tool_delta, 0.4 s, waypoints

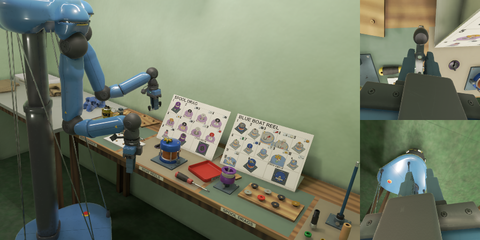R -158 733 1236, 0 100 0, -15 0 -99, 24. L -103 680 1927, 13 99 4, 65 -5 -76, 21. Base. Camera 862, 3 36 93, 100 -8 0

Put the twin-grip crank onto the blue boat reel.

R500500500 L440596481497504554480 B500500500
